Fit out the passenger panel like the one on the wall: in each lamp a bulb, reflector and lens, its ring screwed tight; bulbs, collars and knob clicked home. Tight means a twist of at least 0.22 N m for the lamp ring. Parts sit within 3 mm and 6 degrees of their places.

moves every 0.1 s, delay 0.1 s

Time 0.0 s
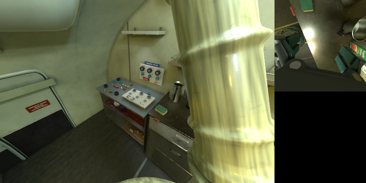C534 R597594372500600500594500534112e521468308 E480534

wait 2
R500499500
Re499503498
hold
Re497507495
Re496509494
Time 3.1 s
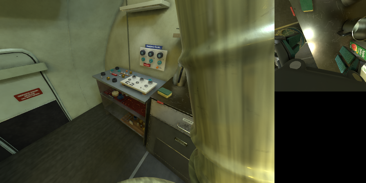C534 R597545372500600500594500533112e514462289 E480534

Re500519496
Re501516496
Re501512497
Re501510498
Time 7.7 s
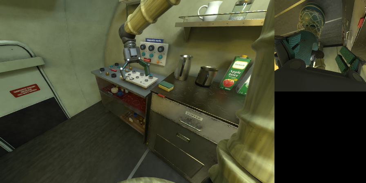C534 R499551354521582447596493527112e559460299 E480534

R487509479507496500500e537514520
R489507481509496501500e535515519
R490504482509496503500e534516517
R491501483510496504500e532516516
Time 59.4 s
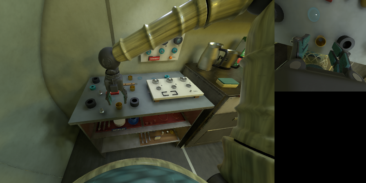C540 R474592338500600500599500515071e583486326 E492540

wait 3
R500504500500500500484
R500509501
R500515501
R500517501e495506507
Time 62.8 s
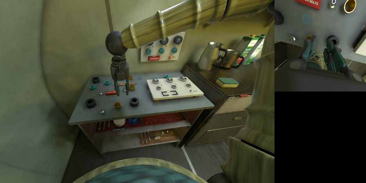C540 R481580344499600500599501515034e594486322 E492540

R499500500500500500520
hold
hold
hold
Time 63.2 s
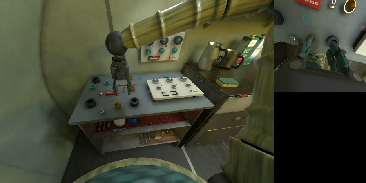C540 R481580344499600500599501515054e594486322 E492540

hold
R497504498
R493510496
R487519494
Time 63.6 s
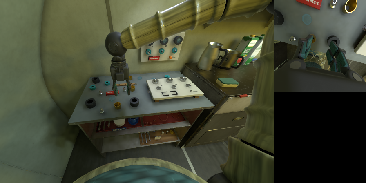C540 R480581344499600500599501515054e593486323 E492540

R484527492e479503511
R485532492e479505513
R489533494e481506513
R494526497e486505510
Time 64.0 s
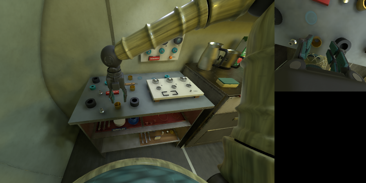C540 R474593341500600500599500515054e585487327 E492540

R497518498e492504507
R499509499e497503503
R500504499
hold
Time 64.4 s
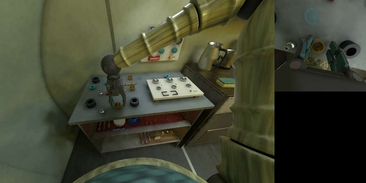C540 R473600340500600500599501515054e581488330 E492540

R500500500500500500480
hold
hold
hold
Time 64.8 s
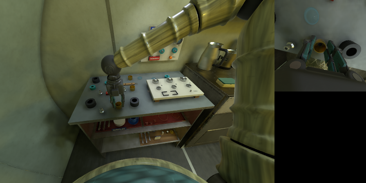C540 R473600340499600500599501515038e581488330 E492540

hold
R500499500500500500496
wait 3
R500493500
R500484500
R502474502e511494492
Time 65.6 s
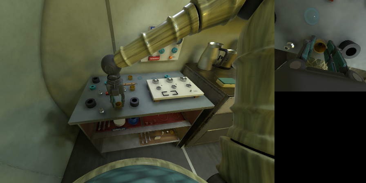C540 R473599340499600500599501515038e581488329 E492540

R505468504e515495491
R510467507e519496490
R514469511e521498489
R518474515e523501491
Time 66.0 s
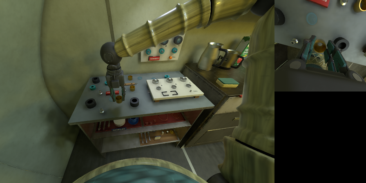C540 R476587342499600500599501515038e588486325 E492540

R522478518e524503493
R527482522e527505493
R532487525e529508494
R536491529e530512495
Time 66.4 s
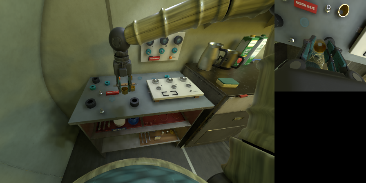C540 R487576351499600500599501515038e602488321 E492540

R539495532e531514496
R541499533e530516496
R542502533e529516496
R542505533e527517497
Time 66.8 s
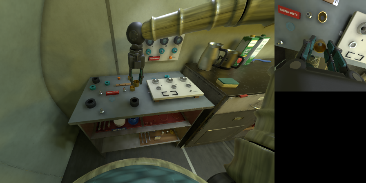C540 R502574363499600499599501515038e612494320 E492540

R542507533e525518498
R542509534e523518498
R541509533e520517498
R536508529e517515499
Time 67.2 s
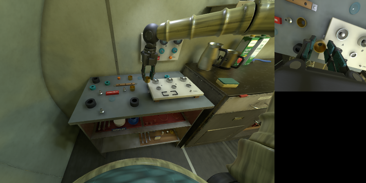C540 R520577377499600499599501515038e624502319 E492540

R530507525501500499500e513512499
R521505518e508508500
R513503511e505505500
R506501504e502502500
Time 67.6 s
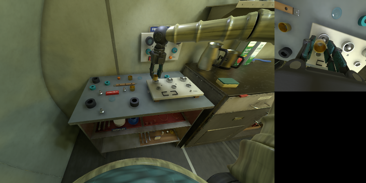C540 R534580389499600500599501515038e631508318 E492540

R502500501
hold
hold
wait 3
R498499500
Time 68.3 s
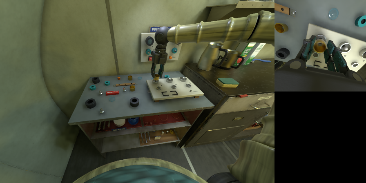C540 R535580389500600500599500515038e631508318 E492540

hold
hold
hold
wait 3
R500504502
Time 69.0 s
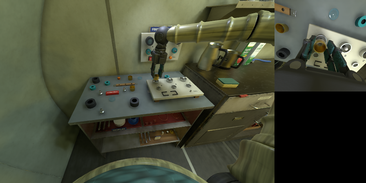C540 R535580389500600500599500515038e631508318 E492540

R500509504
R500511504
R499510501
R499507499
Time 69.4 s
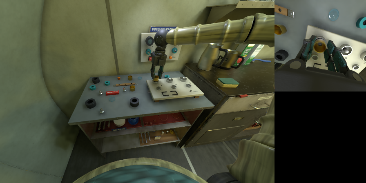C540 R535584391500600500599500515038e630509320 E492540

R499506500
R500504500
hold
hold
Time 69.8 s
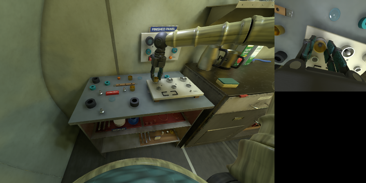C540 R535586391500600500599500515038e630509320 E492540

hold
R499502500
R500505500
R500506500e500505503
R500505500
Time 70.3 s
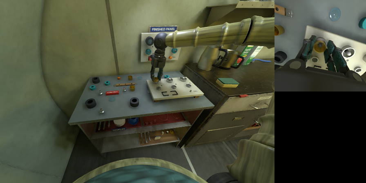C540 R535588391500600500599500515038e631510320 E492540

R499503500
R499501499500500500514
hold
R500500500
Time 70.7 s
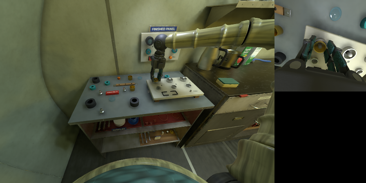C540 R535589391500600500599500515040e631510321 E492540

hold
hold
hold
R499493500
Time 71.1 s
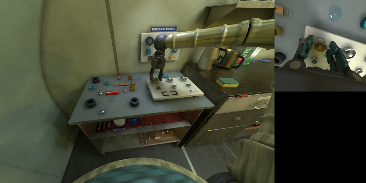C540 R535589391500600500599500515052e631510321 E492540

R498486499500500499518
R492481498
R485482496e491492502
R473489494500499500500e484492507
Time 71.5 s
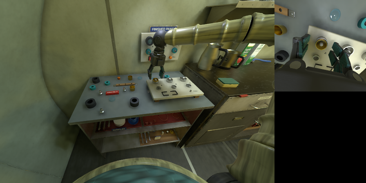C540 R533583390501600500599499515070e629508320 E492540

R463497492500498500500e476491512
R455505490500497500500e470491516
R451511489500497501500e467492518
R452516489500497501500e465494519
